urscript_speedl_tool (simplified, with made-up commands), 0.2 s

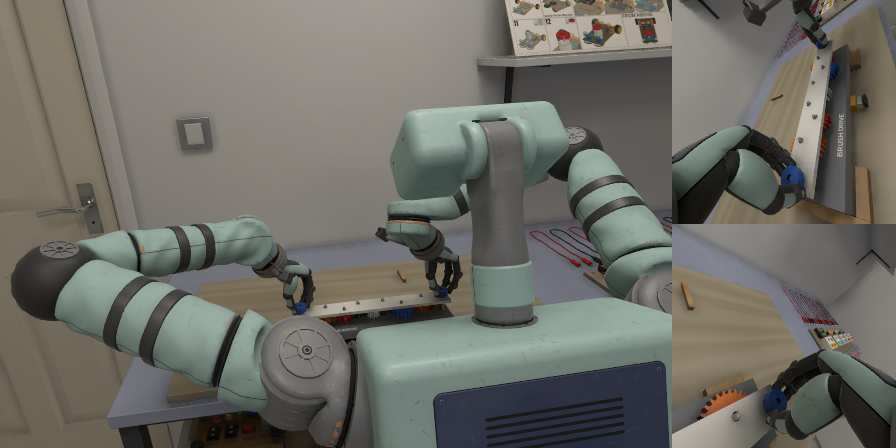R 186 459 803, 0 100 0, 84 0 54, 16, tips 9 25 104, 21 54 105, 5 54 104. L -97 459 767, 0 100 1, -57 1 -82, 17, tips 14 -24 104, 20 -53 105, 5 -54 104. Base. Camera 1382, -2 36 93, 100 6 0

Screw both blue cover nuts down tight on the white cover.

right: speedl(in_tool([0.000, 0.000, 0.000, 0.00, 0.00, 0.00]), a=5)
right: rq_move(251)
right: set_thumb([0.000, 0.000, 0.000])
right: set_index([0.000, 0.000, 0.000])
right: set_middle([0.000, 0.000, 0.000])
left: speedl(in_tool([0.000, 0.000, 0.000, 0.00, 0.00, 0.00]), a=5)
left: rq_move(247)
left: set_thumb([0.000, 0.000, 0.000])
left: set_index([0.000, 0.000, 0.000])
left: set_middle([0.000, 0.000, 0.000])
set_base([0.000, 0.000, 0.00])
